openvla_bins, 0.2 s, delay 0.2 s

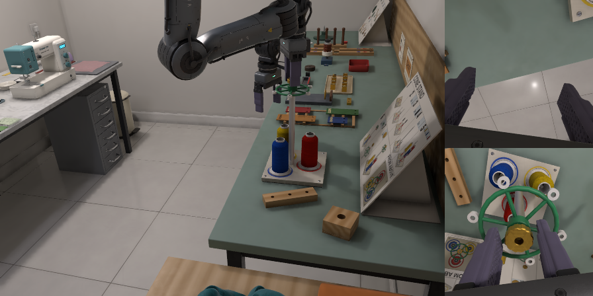R 203 -199 1178, 7 88 47, -14 -46 88, 40. L 164 -158 1452, 6 88 46, -67 38 -63, 94. Base. Camera 688, -7 -88 -47

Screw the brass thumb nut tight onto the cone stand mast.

128 128 128 127 116 122 1 128 128 128 128 128 128 255 128 128 128
